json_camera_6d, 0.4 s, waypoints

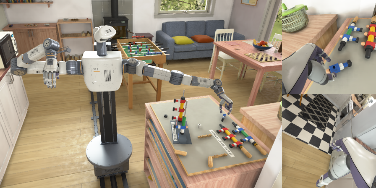R -521 -76 1285, -2 87 49, 12 49 -86, 96, tips 15 -12 123, 21 106 124, 4 106 125, -13 107 122, -28 104 102. L 626 136 1566, -15 98 8, -86 -18 48, 21, tips 15 -22 125, 15 -72 126, 6 -43 74, -10 -40 66, -21 -39 60. Base. Camera 932, 2 -87 -49
{"right": {"position": [-0.521, -0.076, 1.285], "rotation": [0.993, -0.042, 0.111, 0.117, 0.491, -0.863], "gripper": 0.096, "thumb": [0.015, -0.012, 0.123], "index": [0.021, 0.106, 0.124], "middle": [0.004, 0.106, 0.125], "ring": [-0.013, 0.107, 0.122], "little": [-0.028, 0.104, 0.102]}, "left": {"position": [0.626, 0.136, 1.566], "rotation": [-0.484, -0.002, -0.875, -0.861, -0.175, 0.477], "gripper": 0.021, "thumb": [0.015, -0.022, 0.125], "index": [0.015, -0.072, 0.126], "middle": [0.006, -0.043, 0.074], "ring": [-0.010, -0.040, 0.066], "little": [-0.021, -0.039, 0.060]}, "base": [0.000, 0.000, 0.000]}

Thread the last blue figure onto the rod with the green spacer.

{"right": {"position": [-0.521, -0.076, 1.285], "rotation": [0.993, -0.042, 0.111, 0.118, 0.491, -0.863], "gripper": 0.096, "thumb": [0.015, -0.012, 0.123], "index": [0.021, 0.106, 0.124], "middle": [0.004, 0.106, 0.125], "ring": [-0.013, 0.107, 0.122], "little": [-0.028, 0.104, 0.102]}, "left": {"position": [0.622, 0.159, 1.567], "rotation": [-0.484, -0.001, -0.875, -0.862, -0.175, 0.476], "gripper": 0.022, "thumb": [0.015, -0.021, 0.125], "index": [0.015, -0.072, 0.126], "middle": [0.006, -0.044, 0.074], "ring": [-0.010, -0.040, 0.066], "little": [-0.021, -0.039, 0.060]}, "base": [0.000, 0.000, 0.000]}
